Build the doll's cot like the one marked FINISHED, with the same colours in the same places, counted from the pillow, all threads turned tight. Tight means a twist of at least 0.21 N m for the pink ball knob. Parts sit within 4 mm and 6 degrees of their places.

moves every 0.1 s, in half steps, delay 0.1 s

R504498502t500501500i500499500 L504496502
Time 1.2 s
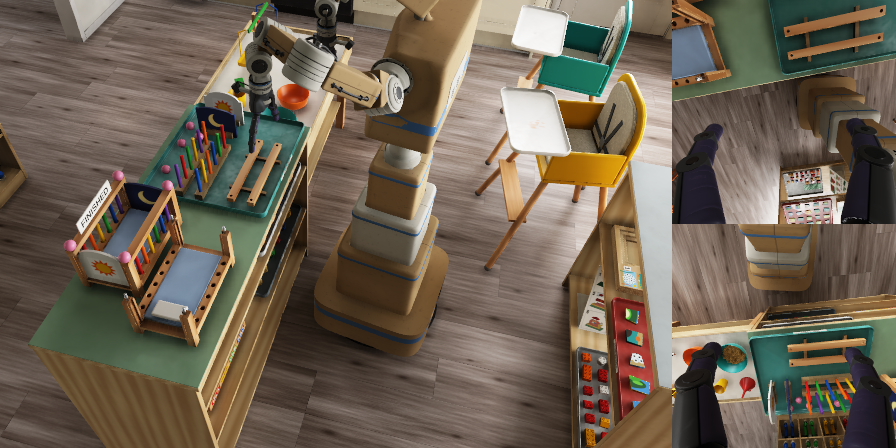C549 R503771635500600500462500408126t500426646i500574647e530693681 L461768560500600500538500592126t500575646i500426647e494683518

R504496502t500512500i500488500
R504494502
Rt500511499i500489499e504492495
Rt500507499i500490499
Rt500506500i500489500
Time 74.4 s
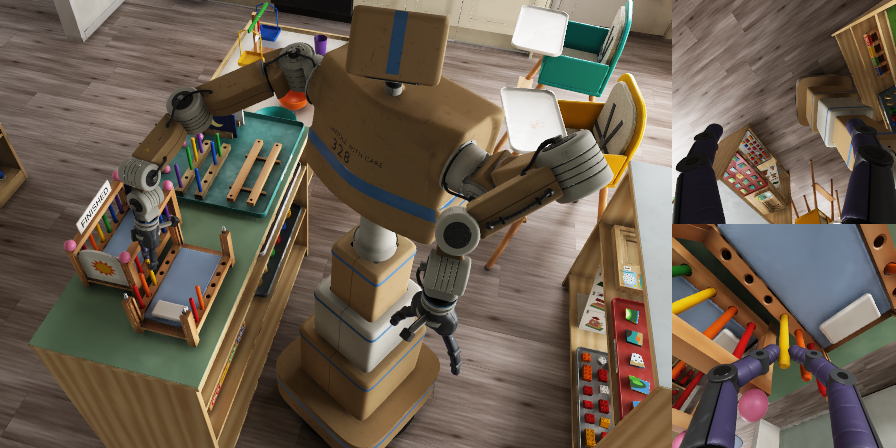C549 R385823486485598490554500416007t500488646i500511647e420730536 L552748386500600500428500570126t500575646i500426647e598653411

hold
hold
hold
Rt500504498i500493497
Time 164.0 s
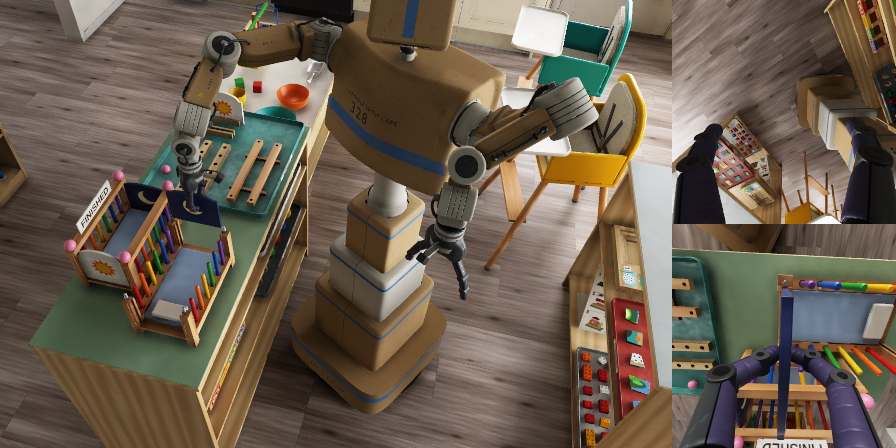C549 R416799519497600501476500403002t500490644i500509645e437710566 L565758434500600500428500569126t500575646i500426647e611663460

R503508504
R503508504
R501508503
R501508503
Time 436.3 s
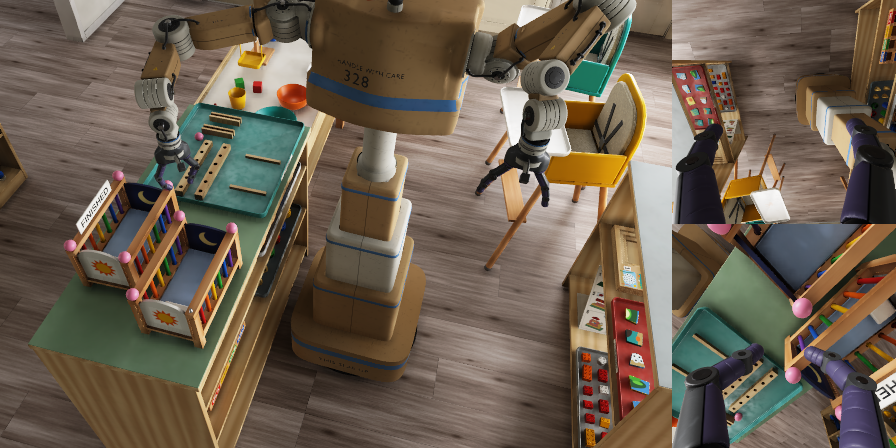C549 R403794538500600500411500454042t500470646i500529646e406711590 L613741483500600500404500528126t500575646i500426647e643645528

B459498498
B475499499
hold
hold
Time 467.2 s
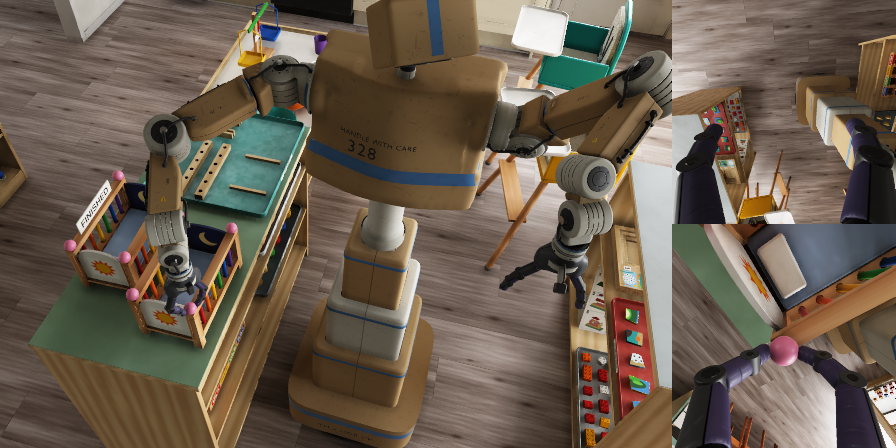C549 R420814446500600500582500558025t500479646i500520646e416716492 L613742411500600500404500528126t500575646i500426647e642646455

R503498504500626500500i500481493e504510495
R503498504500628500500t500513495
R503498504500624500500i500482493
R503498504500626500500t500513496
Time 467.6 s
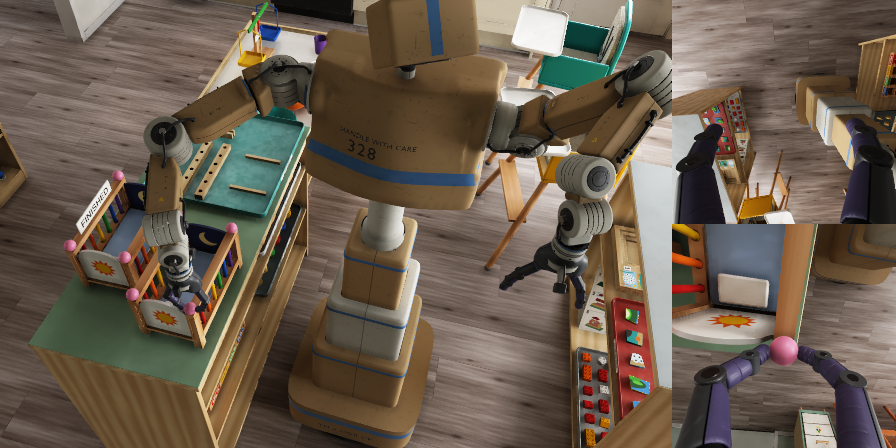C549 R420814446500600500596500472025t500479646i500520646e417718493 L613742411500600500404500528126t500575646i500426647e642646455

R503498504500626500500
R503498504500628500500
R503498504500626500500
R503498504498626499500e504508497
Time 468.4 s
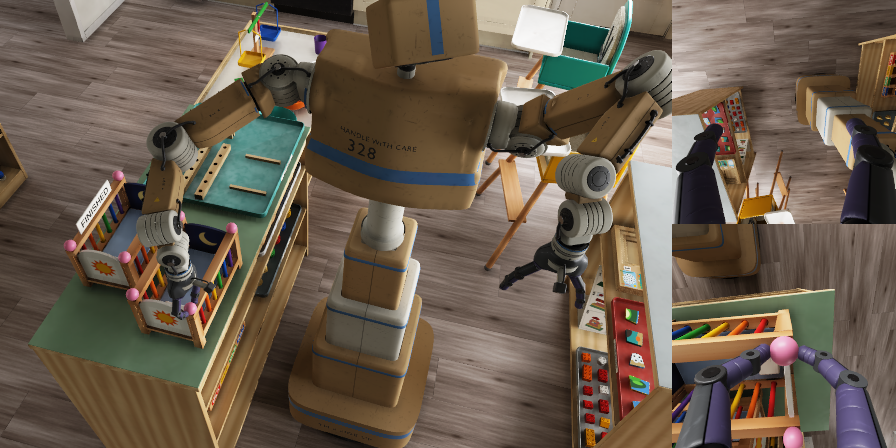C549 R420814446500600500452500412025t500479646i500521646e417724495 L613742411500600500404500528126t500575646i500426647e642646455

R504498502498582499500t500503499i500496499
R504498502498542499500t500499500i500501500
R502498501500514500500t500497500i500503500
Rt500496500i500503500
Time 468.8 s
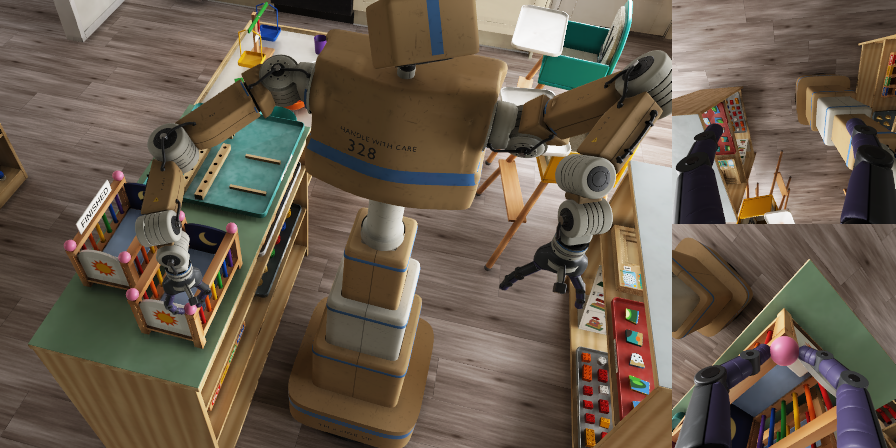C549 R420814446500600500411500455027t500479646i500522646e418726496 L613742411500600500404500528126t500575646i500426647e642646455

hold
hold
R501496503500450500500t500499500i500501500
R501496503500402500500t500499500i500501500
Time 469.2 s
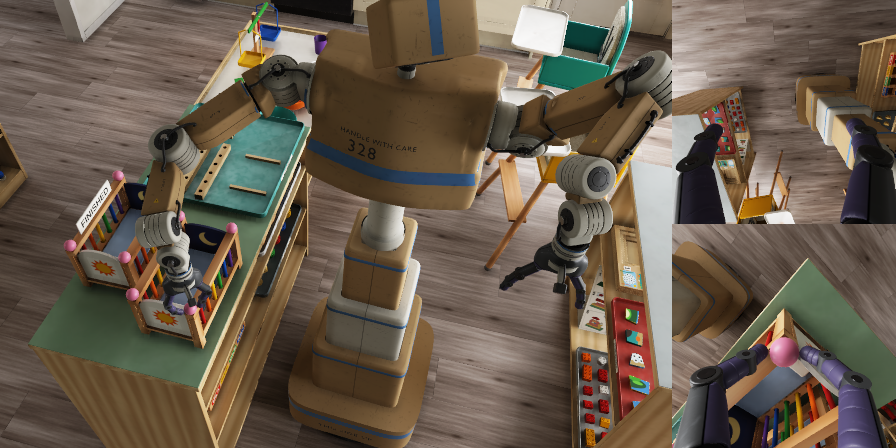C549 R420814446500600500410500457034t500475646i500525646e418726495 L613742411500600500404500528126t500575646i500426647e642646455

R501496503498376499500e497480492
R501498503498376499500
R501498503500372500500
R504496502499374502500
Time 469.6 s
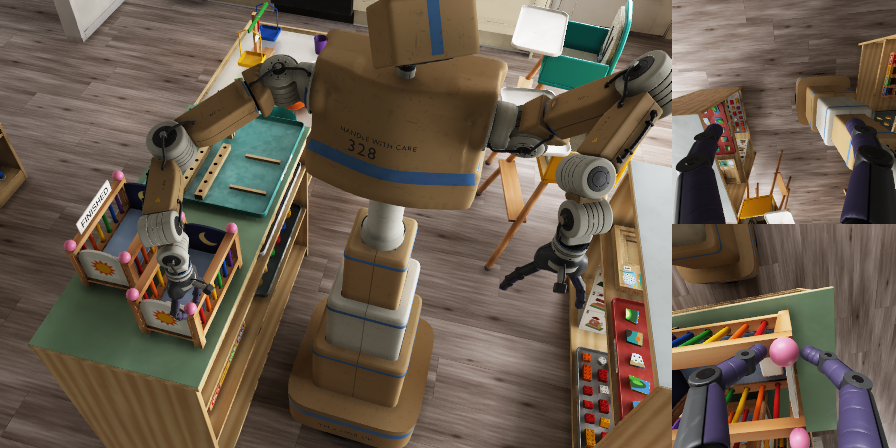C549 R420814446500600500466500406035t500474646i500526647e417722495 L613742411500600500404500528126t500575646i500426647e642646455

R504496502500372500500
R501496503500374500500
R501498503500374500500e502480487
R502496501500374500500
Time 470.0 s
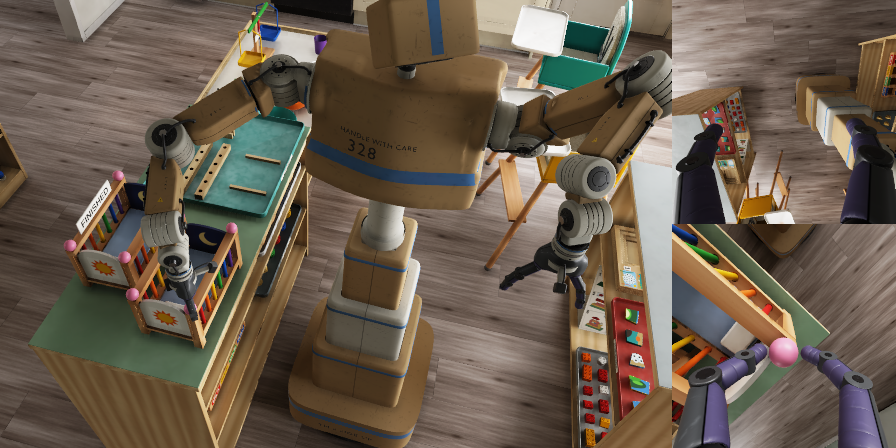C549 R420814446500600500552500415035t500474646i500526647e417720494 L613742411500600500404500528126t500575646i500426647e642646455

R502496501500374500500
R501496503500372500500
R501498503500372500500
R503498504500372500500
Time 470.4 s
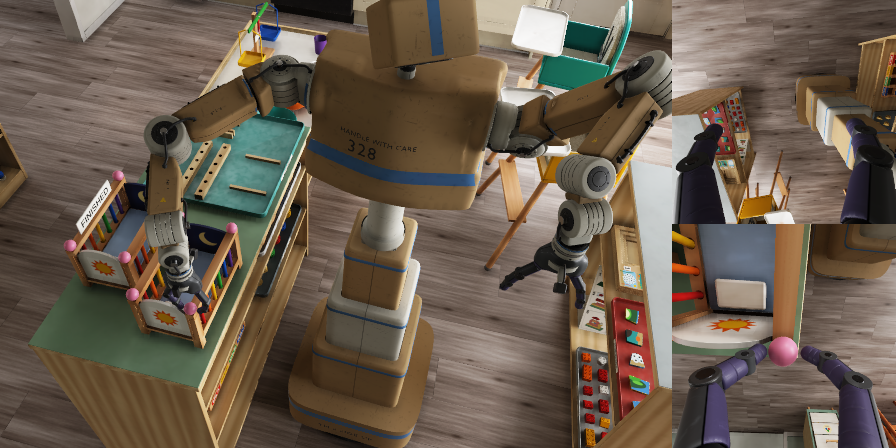C549 R420814446500600500599500487035t500474646i500526647e417716492 L613742411500600500404500528126t500575646i500426647e642646455

R501496503500372500500e506476487
R501496503500372500500
R501496503500372500500
R503498504500372500500
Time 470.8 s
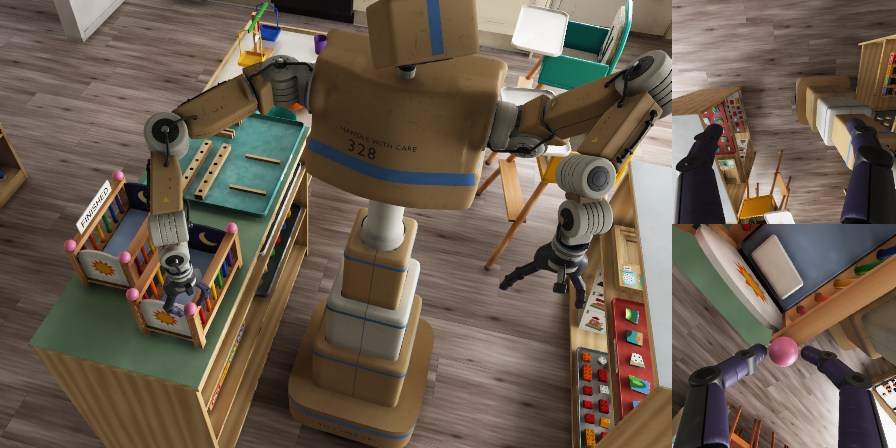C549 R420814446500600500572500570035t500474646i500526647e417712490 L613742411500600500404500528126t500575646i500426647e642646455

R501496503498372499500
R501496503498376499500t500504500i500495500
R501498503500376500500e505498494
R502498501499384502500t500504500i500495500
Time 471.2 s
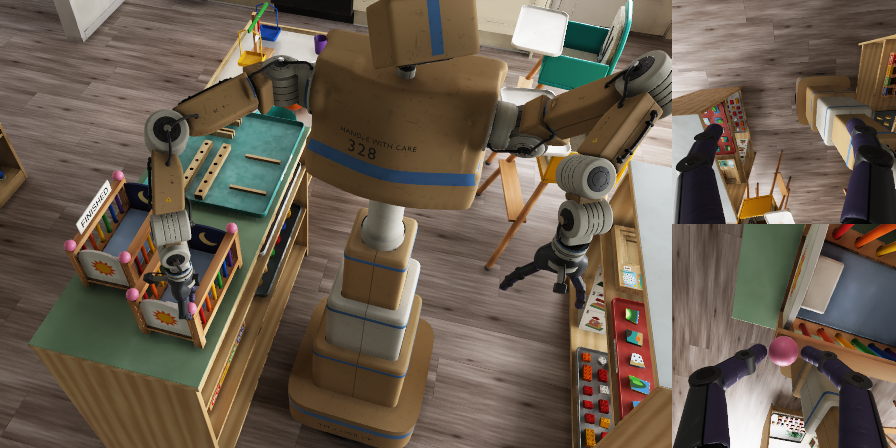C549 R420814446500600500490500599034t500474646i500525647e418708488 L613742411500600500404500528126t500575646i500426647e642646455

R501498503500422500500i500495499
R501496503500478500500t500511496i500483494
R501496503500544500500t500519492i500472487
R501496503500594500500t500514494i500478491
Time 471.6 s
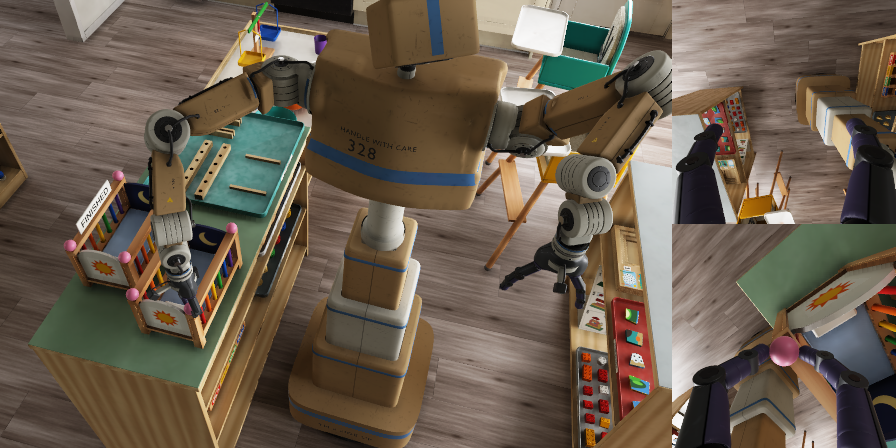C549 R420814446500600500440500580028t500478646i500522647e418708488 L613742411500600500404500528126t500575646i500426647e642646455

R501498503500620500500t500506498i500489496
R501498503499628502500t500507498i500488496
R501496503499630502500t500510497i500484495
R501498503500628500500t500514495i500480492
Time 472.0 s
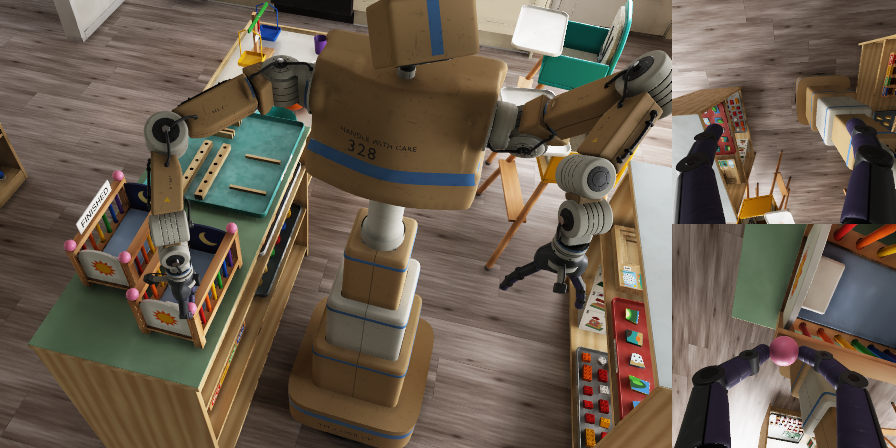C549 R420814446500600500511500599026t500478645i500521646e417712490 L613742411500600500404500528126t500575646i500426647e642646455

R501498503500624500500t500516494i500478491
R501498503500626500500t500517494i500476490
R501498503500626500500t500519493i500474489
R503498504500626500500t500518493
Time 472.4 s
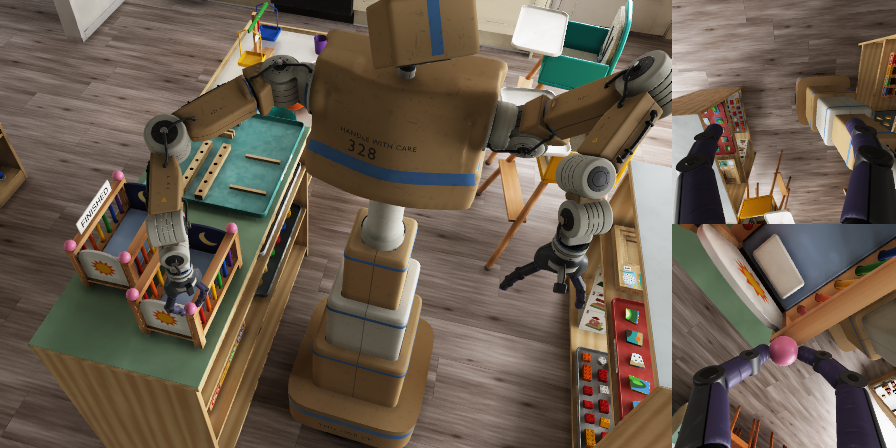C549 R420814446500600500585500553025t500479645i500520646e417716492 L613742411500600500404500528126t500575646i500426647e642646455

R503498504500628500500t500517493i500475489e504510502
R503498504498628499500t500516494i500477490
R503498504500628500500
R503498504501626498500i500478491
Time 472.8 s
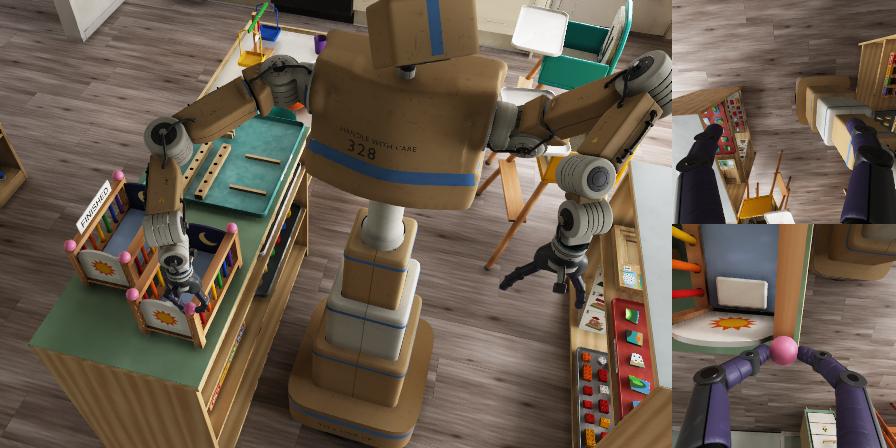C549 R420814446500600500594500467024t500479645i500520646e417719493 L613742411500600500404500528126t500575646i500426647e642646455

R503498504500626500500
R503498504500626500500e504512500
R505498504500626500500
R505498504500626500500
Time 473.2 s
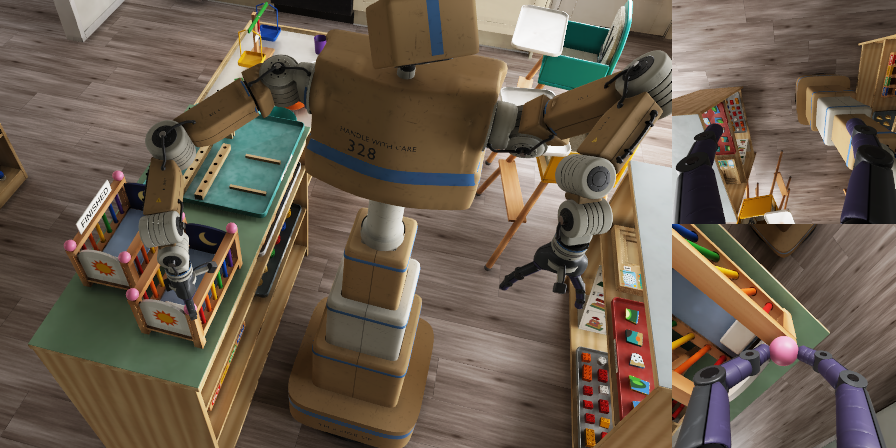C549 R420814446500600500533500406024t500479645i500520646e417722494 L613742411500600500404500528126t500575646i500426647e642646455

R504498502498626499500e504512500
R504498502498626499500t500514494i500478491e503502493
R504498502500626500500
R504498502500618500500t500511496i500483494
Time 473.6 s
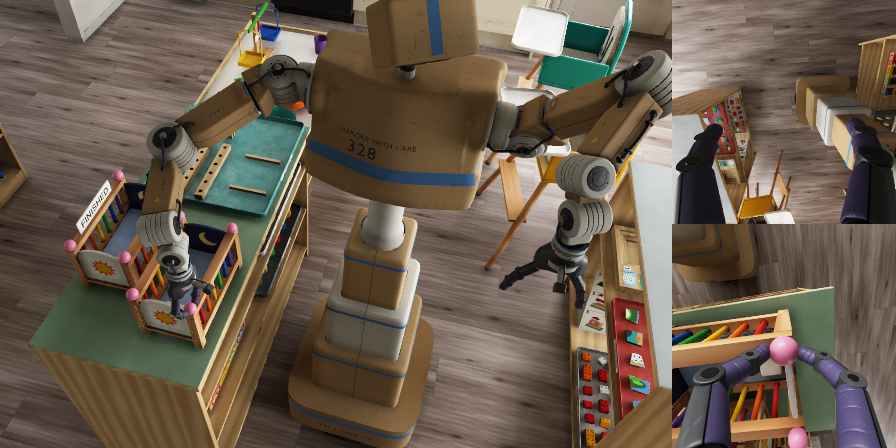C549 R420814446500600500447500415025t500479645i500520646e417724495 L613742411500600500404500528126t500575646i500426647e642646455

R504498502500582500500t500504499i500494498
R504498502500540500500t500499500i500501500
R504498502500514500500t500497500i500503500
Rt500497500
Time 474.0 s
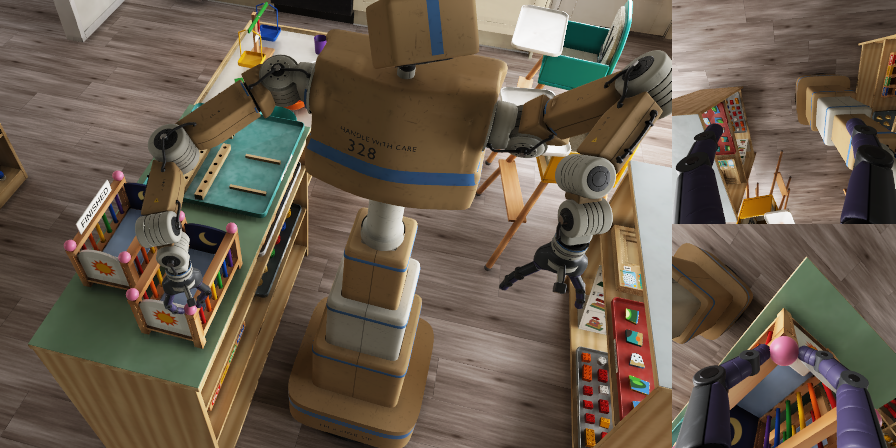C549 R420814446500600500408500460027t500478645i500522646e418726495 L613742411500600500404500528126t500575646i500426647e642646455

hold
hold
R501496503498450499500e499488493
R501496503498402499500
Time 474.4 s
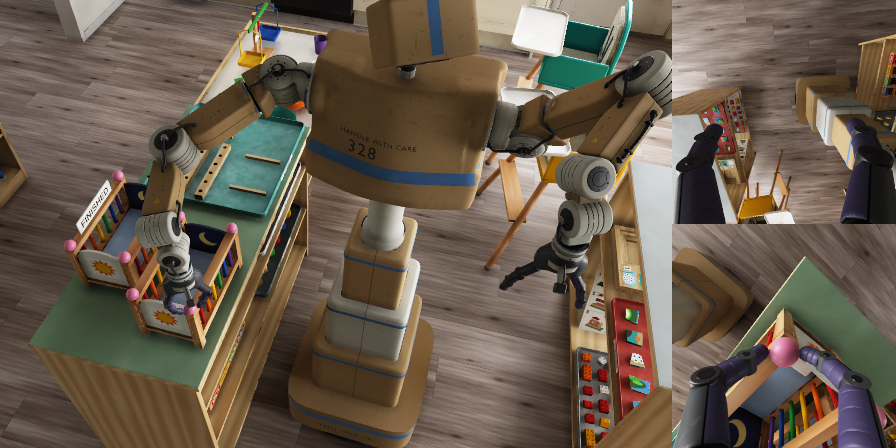C549 R420815446500600500409500459032t500476645i500524646e418726495 L613742411500600500404500528126t500575646i500426647e642646455

R501496503499376502500
R501498503499374502500i500501500
R502496501500374500500t500499500
R502496501500372500500e501480483
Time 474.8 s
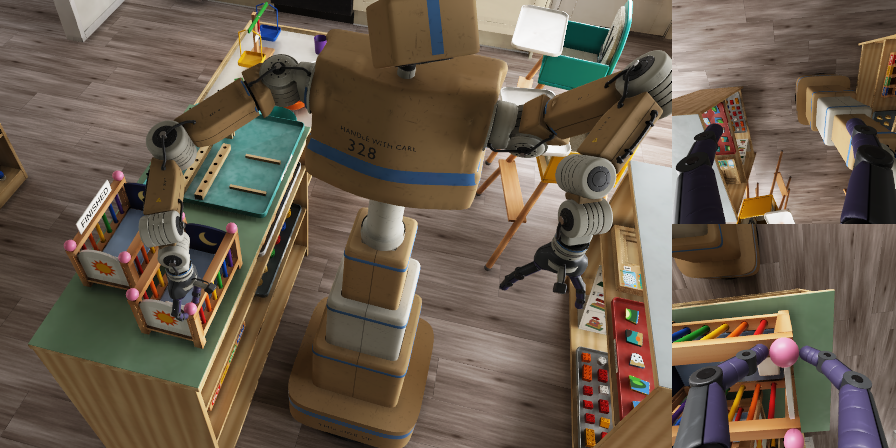C549 R420815446500600500471500404032t500476645i500524646e417723495 L613742411500600500404500528126t500575646i500426647e642646455

R502496501500372500500t500499501
R501496503500374500500t500499501i500501501
R502498505500372500500
R503498504500374500500t500499500
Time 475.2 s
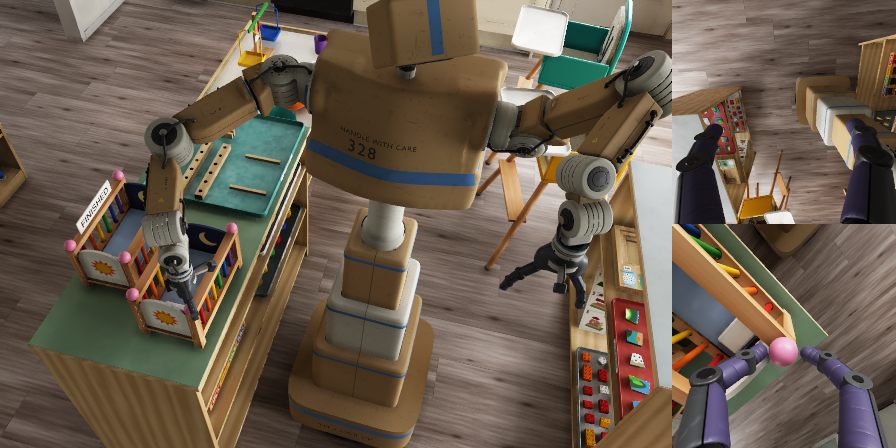C549 R420814446500600500558500418035t500474646i500525646e417719493 L613742411500600500404500528126t500575646i500426647e642646455

R501498503500376500500
R502496501500372500500e505478485
R501496503499372502500
R501496503499374502500
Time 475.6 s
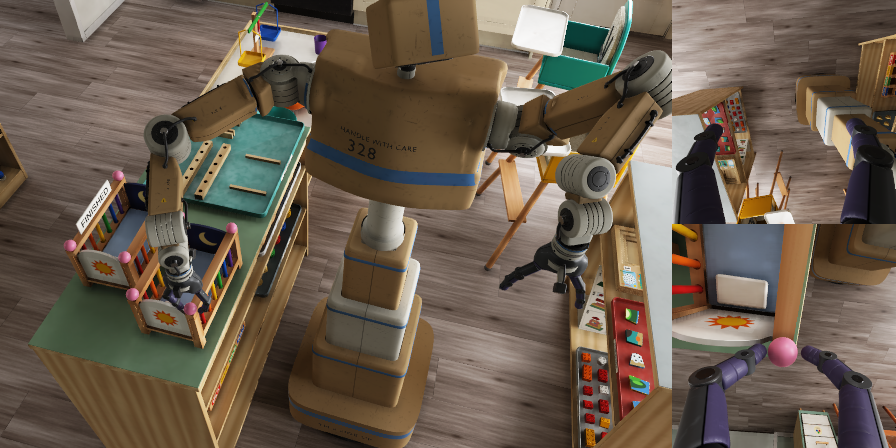C549 R420815446500600500600500493036t500473646i500526647e417716492 L613742411500600500404500528126t500575646i500426647e642646455

R501496503500372500500
R501496503500372500500
R501496503500374500500
R503498504500374500500e509482482
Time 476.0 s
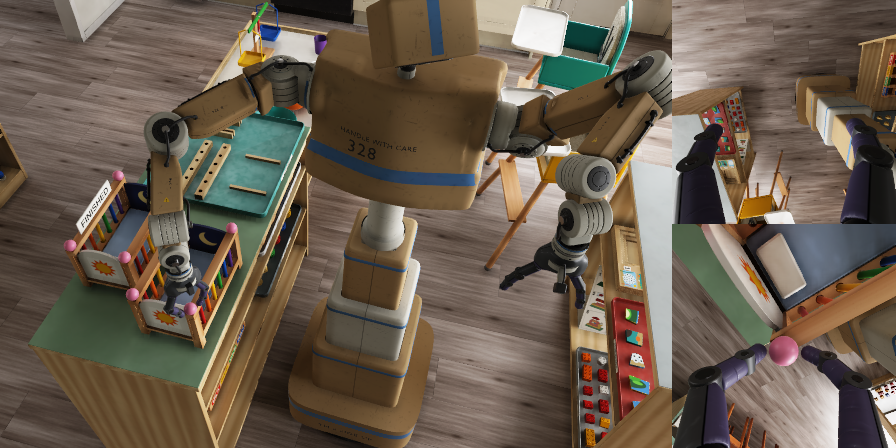C549 R420814446500600500567500574036t500473646i500526647e417712490 L613742411500600500404500528126t500575646i500426647e642646455

R501498503500374500500
R501496503499374502500t500505500i500494500e504494491
R501496503499376502500
R501498503500382500500t500505500e503504499
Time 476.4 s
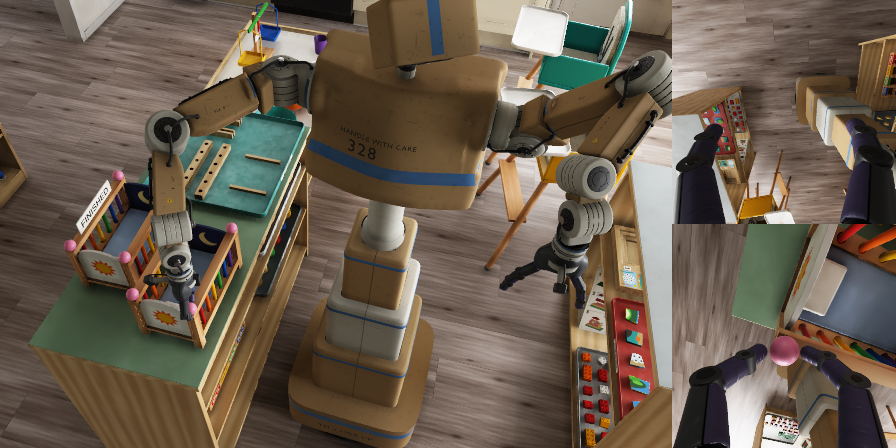C549 R420814446500600500485500599032t500476646i500524647e418709488 L613742411500600500404500528126t500575646i500426647e642646455

R501496503500422500500t500503499i500494498
R501498503500476500500t500510496i500482493
R501498503500542500500t500515494i500476490
R502498501498594499500t500508497i500486495
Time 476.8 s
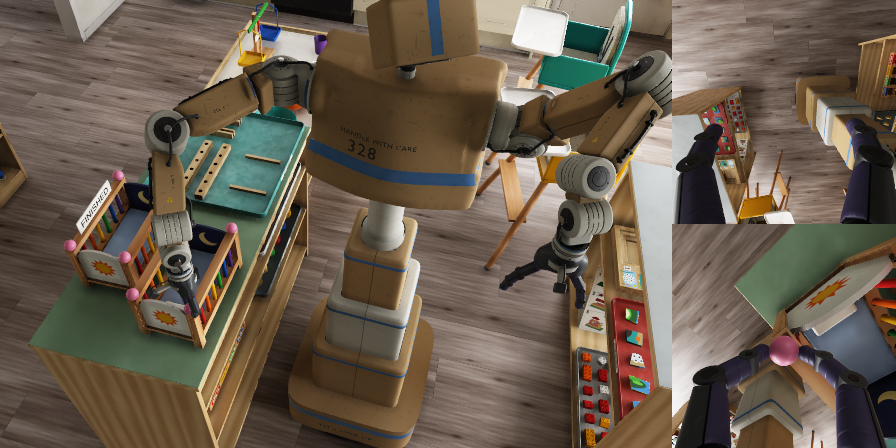C549 R420815446500600500447500585027t500478645i500521646e418709488 L613742411500600500404500528126t500575646i500426647e642646455

R501496503498618499500t500506499i500489497
R499496502500626500500t500506498i500488496
R501498503500628500500t500509497i500485495
R501498503500628500500t500511496i500483494
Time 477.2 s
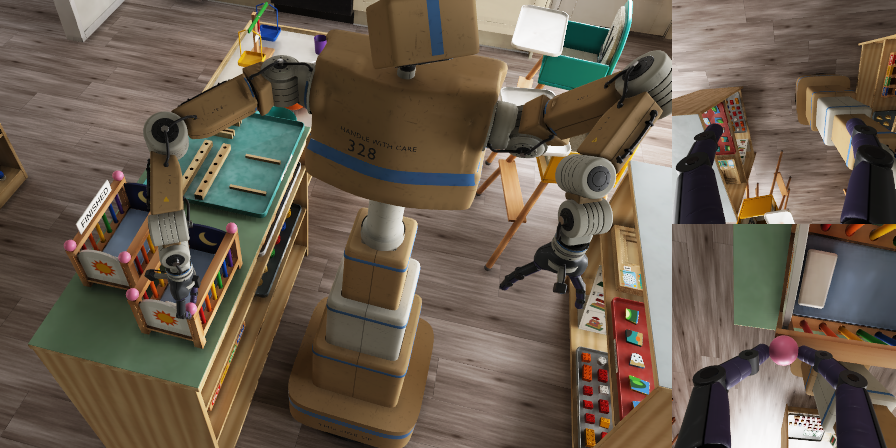C549 R420814446500600500526500597027t500478646i500521646e417712491 L613742411500600500404500528126t500575646i500426647e642646455

R501498503500628500500t500513496i500481493
R501498503501628498500t500514495i500479492
R500498504500628500500t500515494i500478491
R500498504500624500500i500479491e504510497
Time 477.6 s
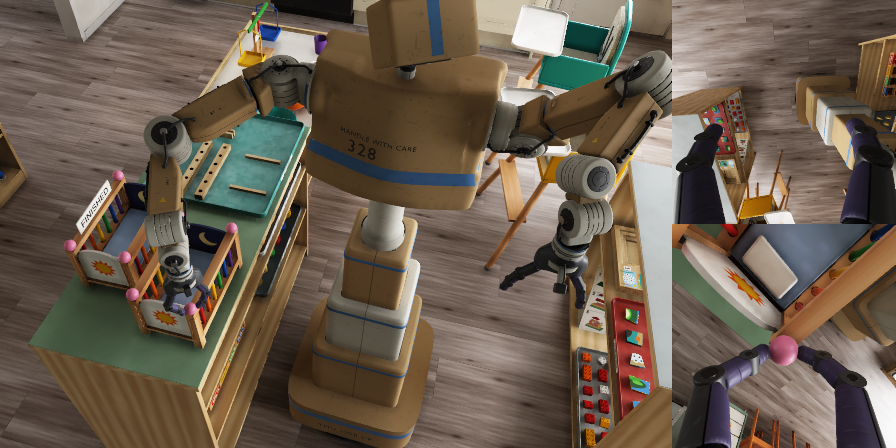C549 R420814446500600500592500539025t500478646i500520646e417717492 L613742411500600500404500528126t500575646i500426647e642646455

R502498505500628500500t500514495i500480492
R502498505500626500500
R502498505501628498500
R503498504501626498500
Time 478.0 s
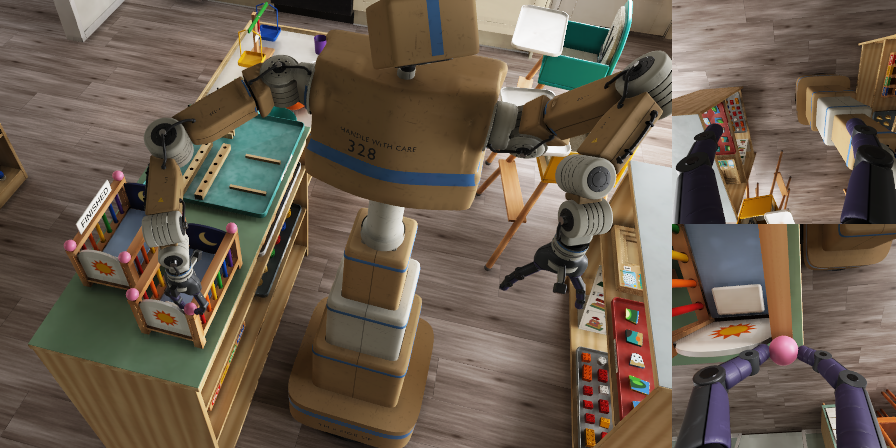C549 R420814446500600499588500452025t500478645i500520646e417719494 L613742411500600500404500528126t500575646i500426647e642646455

R505498504500626500500
R505498504500626500500
R505498504500624500500
R505498503500626500500e505504494
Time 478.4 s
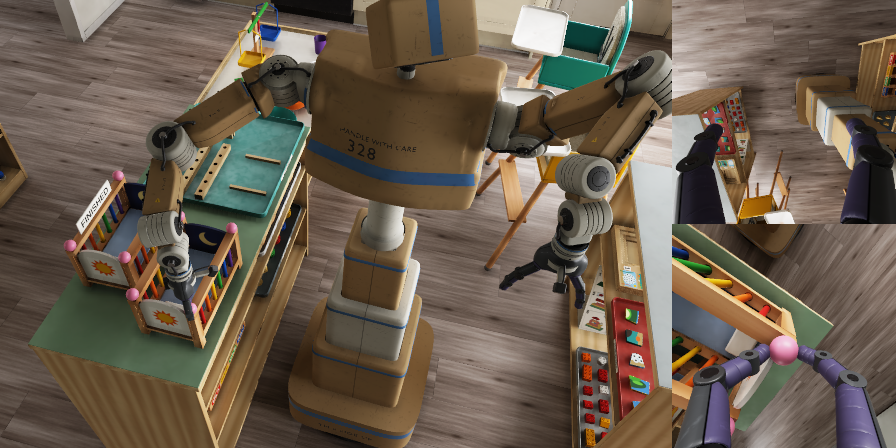C549 R420815446500600500518500402025t500478645i500520646e417723495 L613742411500600500404500528126t500575646i500426647e642646455

R505498503500626500500
R505498503498628499500
R505498503498626499500e505510498
R505498503498618499500t500510496i500484494
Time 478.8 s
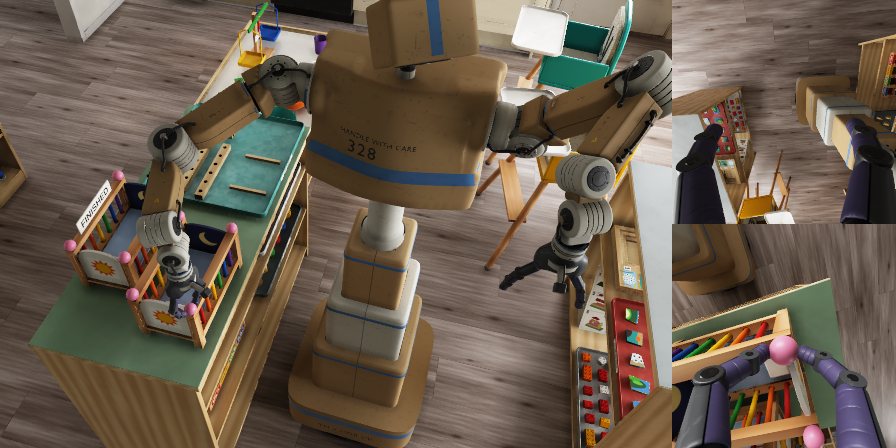C549 R420815446500600500435500424025t500479645i500520646e417725495 L613742411500600500404500528126t500575646i500426647e642646455

R504498500500582500500t500504499i500494498
R504498500500540500500t500499500i500501500
R504498500500514500500t500497500i500503500
Rt500496500
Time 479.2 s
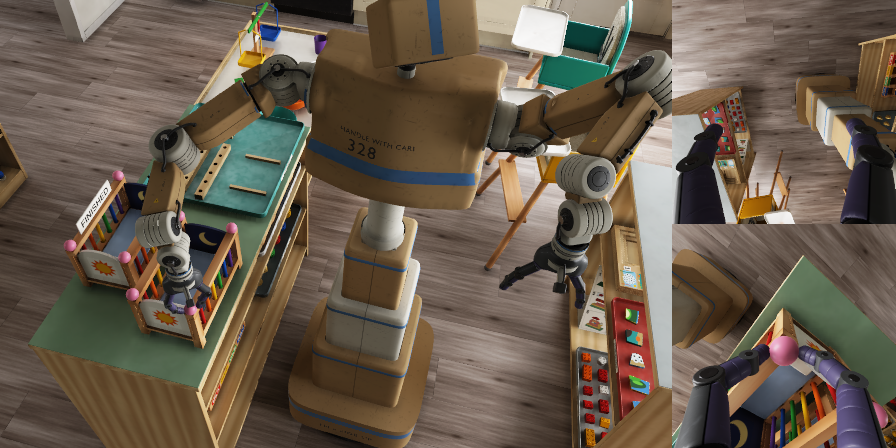C549 R420815446500600500407500464028t500478645i500522646e418726495 L613742411500600500404500528126t500575646i500426647e642646455

Rt500497500
Rt500499500
R501496503498490499500
R501496503500450500500t500501500
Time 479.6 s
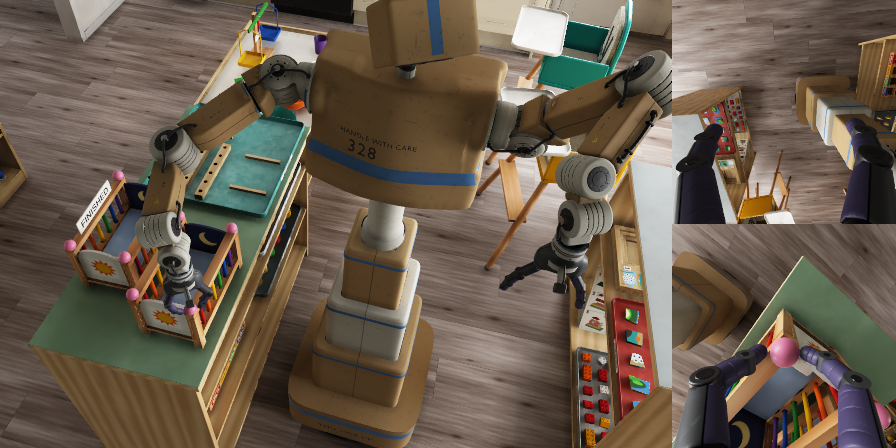C549 R420815446500600500407500464033t500474645i500524646e418727495 L613742411500600500404500528126t500575646i500426647e642646455

R501496503500406500500
R502496501500380500500
R501496503500374500500t500499500i500501500
R502496501500374500500
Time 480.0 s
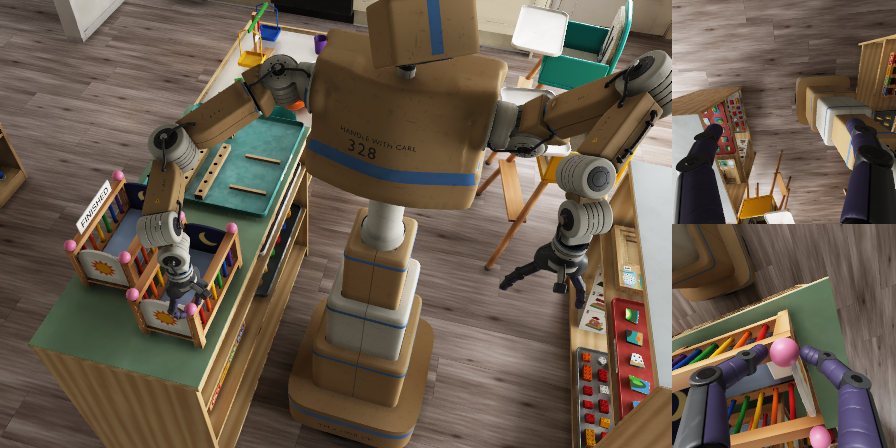C549 R420815446500600500448500415032t500475645i500524646e418725495 L613742411500600500404500528126t500575646i500426647e642646455

R501498503500372500500i500502500e499480488
R501498503500374500500
R501496503500372500500
R502496501500372500500
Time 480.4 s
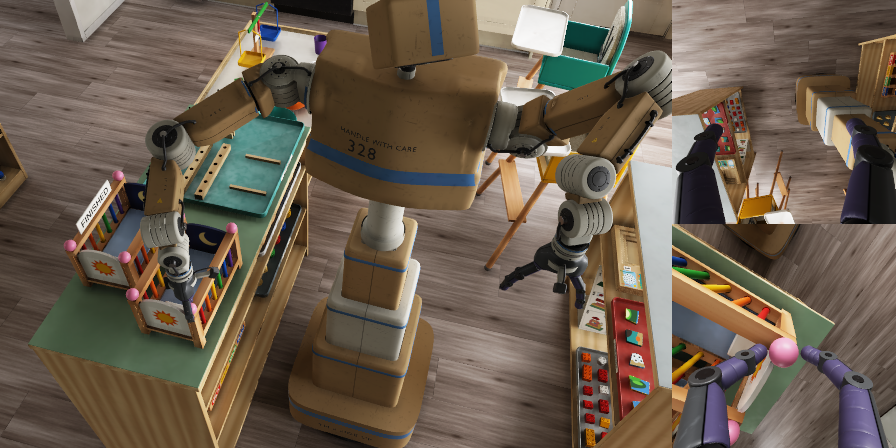C549 R420815446500600500534500406035t500474645i500526646e417721494 L613742411500600500404500528126t500575646i500426647e642646455

R504496502500372500500t500499501
R503496504500372500500
R503496504500372500500
R500498504500372500500e503478488
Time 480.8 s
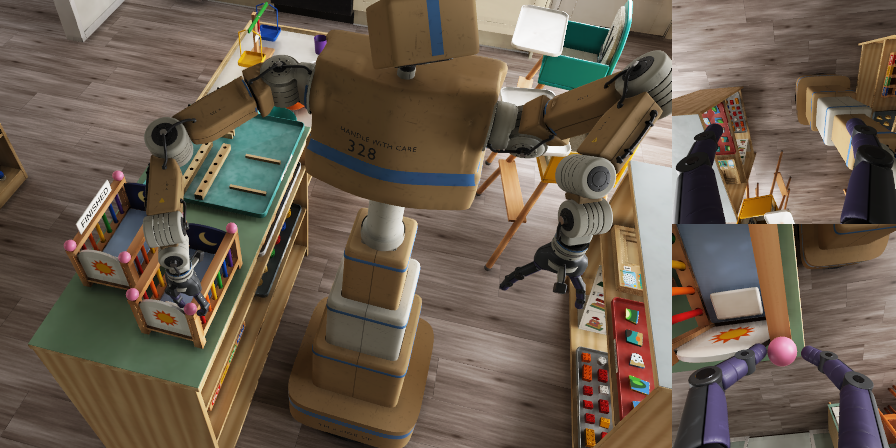C549 R420815446500600500595500468036t500473646i500526646e417718493 L613742411500600500404500528126t500575646i500426647e642646455

R501498503500372500500
R501496503500374500500
R502496501500372500500
R501496503500372500500
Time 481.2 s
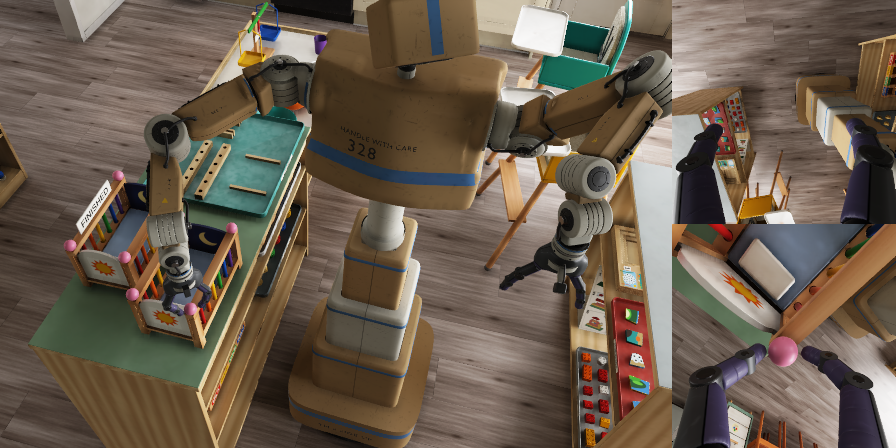C549 R420815446500600500584500554037t500473646i500526646e417714491 L613742411500600500404500528126t500575646i500426647e642646455

R501498503498374499500
R501498503498374499500
R501496503499374502500t500506500i500495500e508478484
R501496503499374502500e507486486
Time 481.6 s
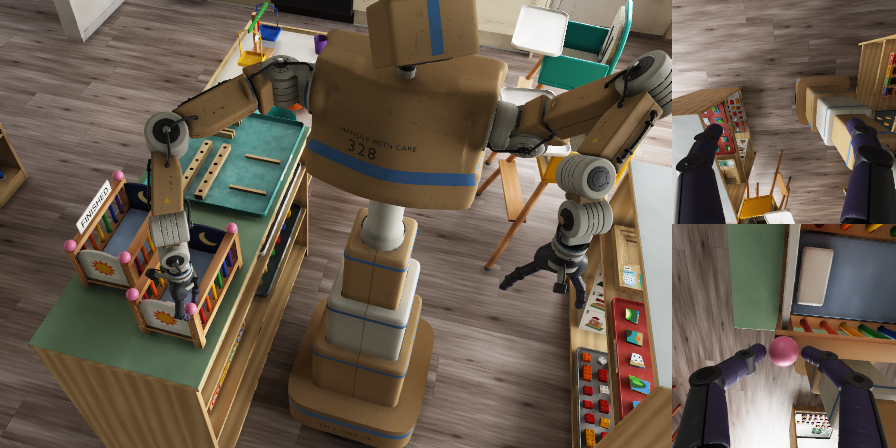C549 R420815446501600500510500599036t500473646i500526646e417711490 L613742411500600500404500528126t500575646i500426647e642646455

R501496503500382500500t500506500
R501498503500426500500t500502500i500499500
R501496503500478500500t500508497i500490497e501508503
R501498503500542500500t500514494i500480492
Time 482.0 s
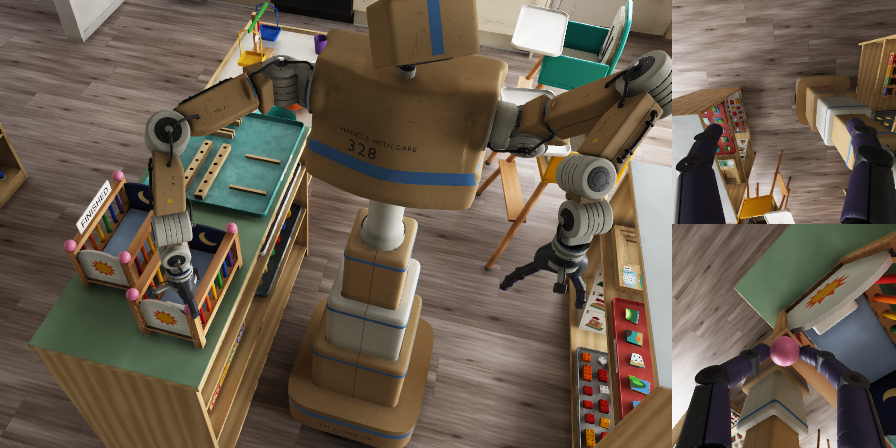C549 R420815446500600500446500584029t500478647i500523647e418708488 L613742411500600500404500528126t500575646i500426647e642646455

R501498503500590500500t500515494i500477491
R501498503500616500500t500515495
R501498503500622500500t500516494i500476491
R501498503500628500500
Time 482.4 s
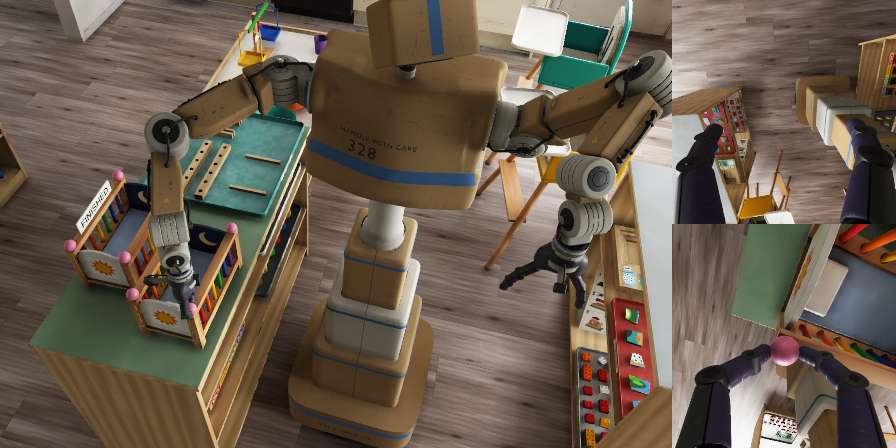C549 R420815446500600500506500600026t500480646i500522646e417712490 L613742411500600500404500528126t500575646i500426647e642646455

R503498504500628500500
R503498504500626500500
R503498504500626500500t500516494i500479492
R503498504500624500500
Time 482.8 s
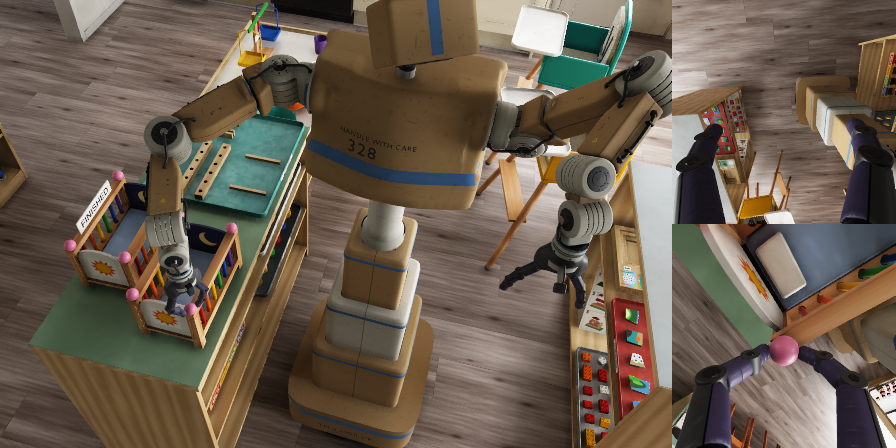C549 R420815446500600500582500557025t500479646i500521646e417716492 L613742411500600500404500528126t500575646i500426647e642646455

R503498504500626500500t500515495i500480493e504508497
R503498504500630500500
R505498504500628500500
R505498504501628498500t500514495i500481493
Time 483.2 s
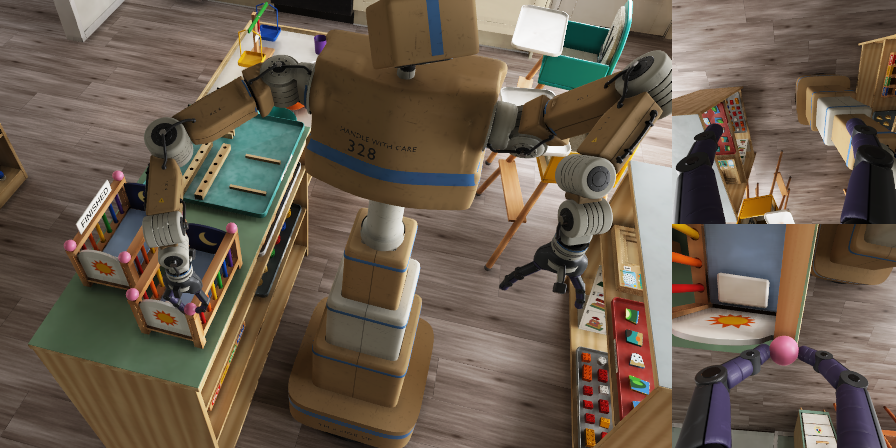C549 R420815446500600500596500471025t500479646i500521646e417719493 L613742411500600500404500528126t500575646i500426647e642646455

R503498504501626498500i500482494
R505498503500628500500
R505498503500628500500t500513495i500483494
R505498503498628499500
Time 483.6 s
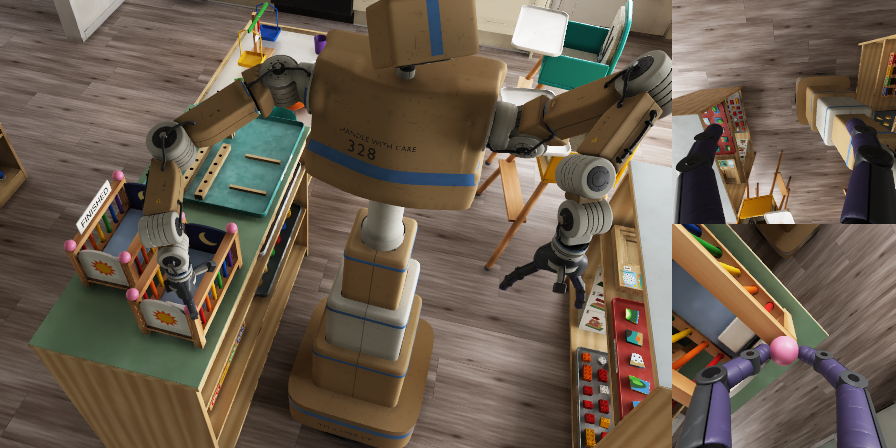C549 R420815446500600500538500408026t500479646i500521646e417723494 L613742411500600500404500528126t500575646i500426647e642646455

R504498502498628499500e504506497
R504498502500626500500
R504498500500624500500e505504494
R504498500500624500500t500513495i500482493
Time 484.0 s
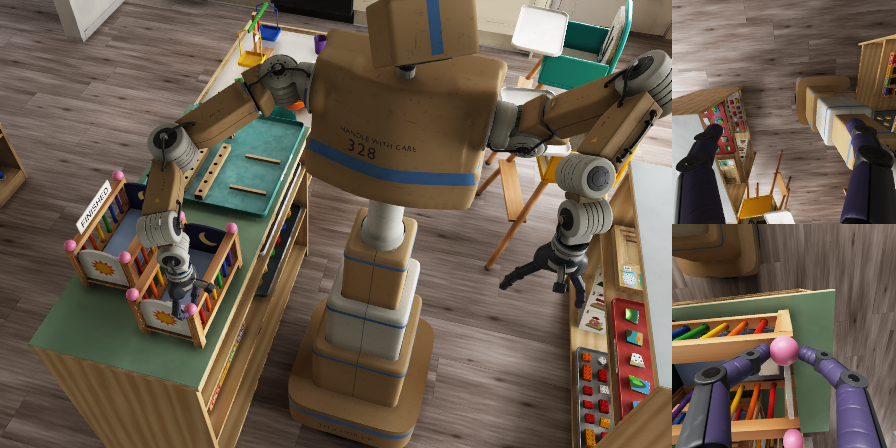C549 R420815446500600500451500413025t500479646i500521646e418725495 L613742411500600500404500528126t500575646i500426647e642646455

R504498502500612500500t500510497i500486496
R504498502498578499500t500503499i500495499
R502498501498538499500t500499500i500501500
R502498501500514500500t500497500i500503500
